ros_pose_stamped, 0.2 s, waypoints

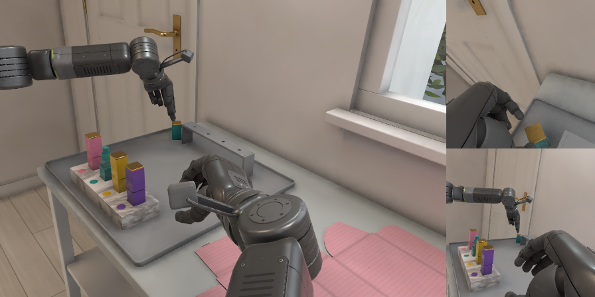R 430 -185 159, -8 71 -70, 66 57 50, 36, tips 15 21 124, 21 72 125, 4 72 125, -12 73 122, -28 75 109. L 735 275 84, 20 -15 -97, -60 -80 0, 22, tips 15 -21 124, 15 -73 125, 7 -44 74, -10 -40 66, -22 -39 60. Base. Camera 149 -551 472, 62 65 -44, 74 -68 5
right_pose: {position: {x: 0.4304, y: -0.1846, z: 0.1588}, orientation: {x: -0.309, y: -0.868, z: -0.347, w: 0.172}}
right_gripper: {position: 0.0365}
right_thumb: {thumb_x: 0.0150, thumb_y: 0.0209, thumb_z: 0.1245}
right_index: {index_x: 0.0210, index_y: 0.0724, index_z: 0.1254}
right_middle: {middle_x: 0.0041, middle_y: 0.0723, middle_z: 0.1254}
right_ring: {ring_x: -0.0124, ring_y: 0.0730, ring_z: 0.1217}
right_little: {little_x: -0.0276, little_y: 0.0748, little_z: 0.1094}
left_pose: {position: {x: 0.7350, y: 0.2752, z: 0.0839}, orientation: {x: 0.941, y: -0.313, z: 0.122, w: 0.040}}
left_gripper: {position: 0.0219}
left_thumb: {thumb_x: 0.0151, thumb_y: -0.0214, thumb_z: 0.1239}
left_index: {index_x: 0.0150, index_y: -0.0728, index_z: 0.1252}
left_middle: {middle_x: 0.0067, middle_y: -0.0438, middle_z: 0.0738}
left_ring: {ring_x: -0.0098, ring_y: -0.0399, ring_z: 0.0659}
left_little: {little_x: -0.0215, little_y: -0.0387, little_z: 0.0595}
base: {forward: 0.0000, left: 0.0000, turn_left: 0.000}

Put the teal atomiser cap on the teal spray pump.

right_pose: {position: {x: 0.4308, y: -0.1846, z: 0.1584}, orientation: {x: -0.309, y: -0.868, z: -0.347, w: 0.173}}
right_gripper: {position: 0.0366}
right_thumb: {thumb_x: 0.0151, thumb_y: 0.0205, thumb_z: 0.1245}
right_index: {index_x: 0.0209, index_y: 0.0719, index_z: 0.1257}
right_ring: {ring_x: -0.0125, ring_y: 0.0729, ring_z: 0.1218}
right_little: {little_x: -0.0275, little_y: 0.0751, little_z: 0.1094}
left_pose: {position: {x: 0.7402, y: 0.2720, z: 0.0614}, orientation: {x: 0.941, y: -0.313, z: 0.121, w: 0.040}}
left_gripper: {position: 0.0215}
left_thumb: {thumb_x: 0.0152, thumb_y: -0.0215, thumb_z: 0.1240}
left_index: {index_x: 0.0150, index_y: -0.0719, index_z: 0.1251}
left_middle: {middle_x: 0.0067, middle_y: -0.0439, middle_z: 0.0739}
left_ring: {ring_x: -0.0099, ring_y: -0.0399, ring_z: 0.0656}
left_little: {little_x: -0.0213, little_y: -0.0386, little_z: 0.0596}
